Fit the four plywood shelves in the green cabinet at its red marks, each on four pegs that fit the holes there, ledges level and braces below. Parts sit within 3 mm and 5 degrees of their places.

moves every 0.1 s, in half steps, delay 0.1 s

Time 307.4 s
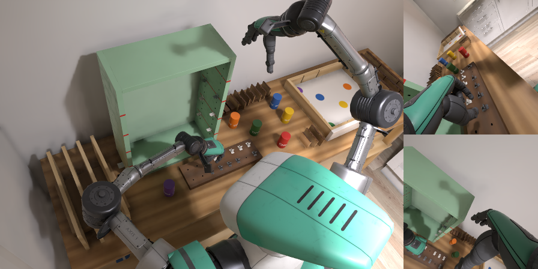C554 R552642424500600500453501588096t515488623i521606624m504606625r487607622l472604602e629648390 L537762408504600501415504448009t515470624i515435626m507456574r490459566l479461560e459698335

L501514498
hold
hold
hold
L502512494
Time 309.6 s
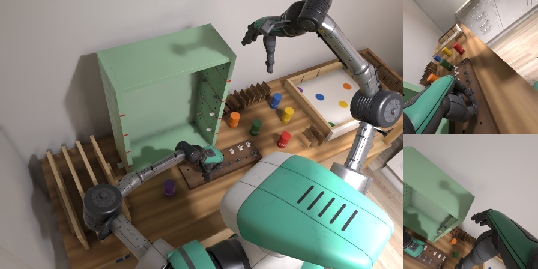C554 R552642424500600500453501588096t515488623i521606624m504606625r487607622l472604602e629648390 L538772406504600501415504448001t515465625i516441626m507456572r490459564l478461558e459702335

Lm500500497l500499498
Lr500499498
hold
L500498500
L500496500
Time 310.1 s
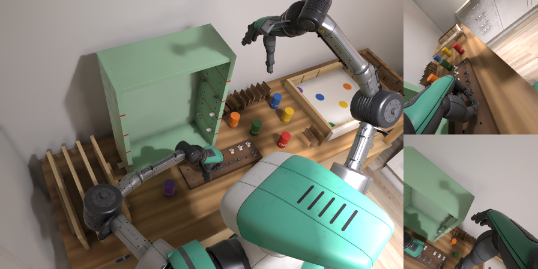C554 R552642424500600500453501588096t515488623i521606624m504606625r487607622l472604602e629648390 L538772406504600501415504448001t515465624i516441626m507456569r490459561l478460556e459702335

L501492498
L501492498
hold
hold
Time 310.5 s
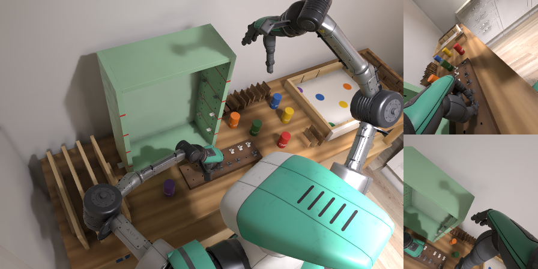C554 R552642424500600500453501588096t515488623i521606624m504606625r487607622l472604602e629648390 L538770406504600501415504448001t515465624i516441626m507456569r490458561l478460556e459702335

hold
L500486500
L500470500
L500448500e496470495
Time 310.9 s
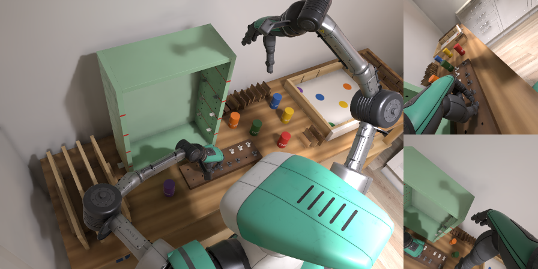C554 R552642424500600500453501588096t515488623i521606624m504606625r487607622l472604602e629648390 L538768406504600501415504448001t515465624i516442626m507456569r490458561l478460556e459702335

L498432499500498500500e496464495
L498426503497490491500t502495499m500500499l501500499e490474486
L496434507494480479500e486488481
L493440510493476474500
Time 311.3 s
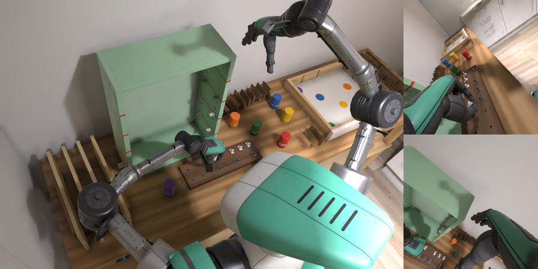C554 R553642424500600500453501588096t515488623i521606624m504606625r487607622l472604602e629648390 L538754406509600500418508443001t515465625i516442626m507456569r490458561l479460555e457696333

L493446510492474473500
L492448512492474473500
L494448513493474474500
L494450513493474474500
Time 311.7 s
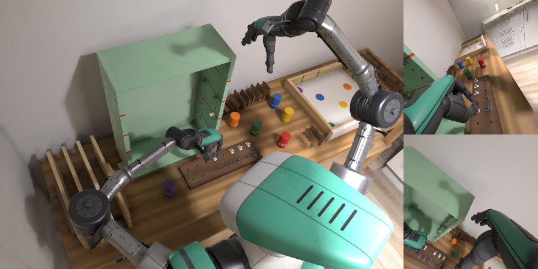C554 R552642424500600500453501588096t515488623i521606624m504606625r487607622l472604602e629648390 L537742409529596498434519428001t516465625i516442626m507456568r491458561l479460555e454695328

L491450513494474472500e491490482
L491450513494474472500
L490450515493474474500
L490452515493476474500
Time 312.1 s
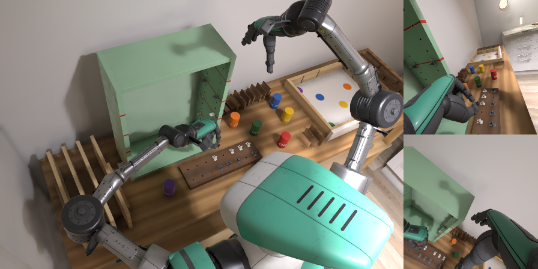C554 R552642424500600500453501588096t515488623i521606624m504606625r487607622l472604602e629648390 L536731412548588502454527415001t516465625i516442626m507456568r491458561l479460555e451693324

L488450514494476472500t500494498i501505499
L488452514493476471500
L486452514493476471500
L485452516495476471500e493484481
